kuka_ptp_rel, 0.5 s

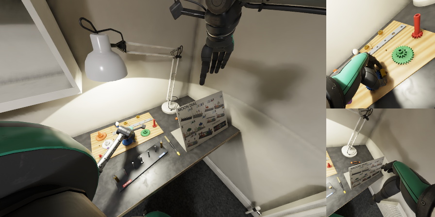R joints 119 9 -88 83 -100 89 -106, 489 86 524, 0 0 -100, 100 0 0, 96, tips 15 -12 123, 21 106 124, 4 106 125, -13 107 122, -28 104 102. L joints -8 19 14 95 0 -59 46, 410 460 27, 5 -6 -100, -65 -76 2, 22, tips 15 -21 124, 16 -73 125, 6 -43 74, -10 -40 66, -21 -39 59. Torso joints 342. Base. Camera 94 41 671, 69 38 -62, 47 -88 -2

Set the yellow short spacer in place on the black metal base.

R: PTP_REL {A1 -0.01, A2 -0.06, A3 -0.01, A4 -0.10, A5 0.00, A6 -0.01, A7 -0.04}
L: PTP_REL {A1 0.09, A2 -0.16, A3 -0.08, A4 -0.38, A5 -0.20, A6 0.33, A7 0.04}
L: GRIP(21.9)
